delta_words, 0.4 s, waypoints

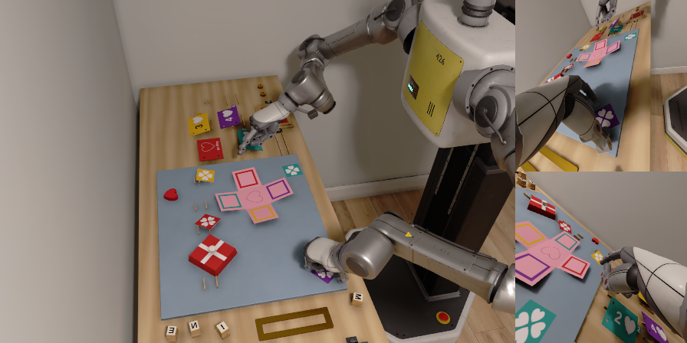R 7 876 1054, -18 98 -6, -93 -19 -31, 0, tips 27 85 102, 31 119 131, 6 44 70, -11 41 63. L 165 921 649, 11 99 12, 75 0 -66, 30, tips 14 -18 123, 16 -83 124, 7 -47 80, -11 -43 71. Base. Camera 942, 0 68 73, 100 0 0

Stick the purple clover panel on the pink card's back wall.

R right 0t500500501i500500500m500500499r500500501 L right 1 down 4 near 1 tipaway 0 open 2t500501500i500500500m500500500r500500499 B500500500
